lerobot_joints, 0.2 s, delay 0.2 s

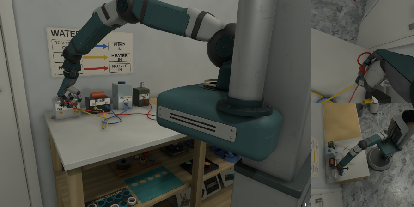R joints -14 63 59 44 -37, 707 151 86, -17 -42 -89, 63 65 -42, 2, tips 18 34 106, 19 58 108, 7 45 62. Torso joints 670. Base. Camera -191 512 338, 69 -68 -25, -70 -72 2
{"j1.pos": -13.9, "j2.pos": 62.6, "j3.pos": 58.9, "j4.pos": 44.0, "j5.pos": -37.2, "grip.pos": 3, "thumb_x.pos": 17.6, "thumb_y.pos": 33.9, "thumb_z.pos": 106.5, "index_x.pos": 18.8, "index_y.pos": 57.6, "index_z.pos": 108.1, "middle_x.pos": 6.8, "middle_y.pos": 45.1, "middle_z.pos": 62.2, "t1.pos": 669.5, "forward.pos": 0.0, "left.pos": 0.0, "turn_left.pos": 0.0}

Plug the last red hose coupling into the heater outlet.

{"j1.pos": -17.1, "j2.pos": 63.8, "j3.pos": 61.3, "j4.pos": 28.1, "j5.pos": -63.8, "grip.pos": 0, "thumb_x.pos": 20.0, "thumb_y.pos": 53.6, "thumb_z.pos": 94.4, "index_x.pos": 22.3, "index_y.pos": 39.0, "index_z.pos": 95.7, "middle_x.pos": 6.8, "middle_y.pos": 44.4, "middle_z.pos": 62.9, "t1.pos": 669.5, "forward.pos": 0.2, "left.pos": 0.0, "turn_left.pos": 0.0}
